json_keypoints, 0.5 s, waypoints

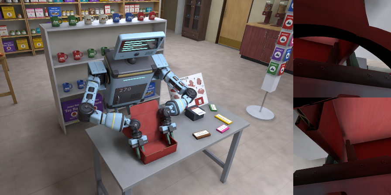R 583 -122 33, 49 3 -87, -10 99 -2, 20. L 549 117 41, 52 4 -86, -9 100 -1, 21. Base. Camera 1466 -546 1014, -78 39 -49, 43 90 4
{"right": {"points": [524.2, -126.1, 137.6, 584.5, -142.1, 33.1, 580.5, -101.9, 32.5]}, "left": {"points": [487.2, 112.4, 143.6, 547.3, 137.4, 40.7, 551.1, 97.0, 41.2]}, "base": [0.0, 0.0, 0.000]}

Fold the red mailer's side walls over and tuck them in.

{"right": {"points": [523.3, -124.1, 112.6, 588.5, -150.6, 11.7, 583.6, -96.5, 8.9]}, "left": {"points": [489.7, 112.7, 141.6, 549.9, 137.8, 38.8, 553.7, 97.7, 39.2]}, "base": [0.0, -0.1, 0.000]}
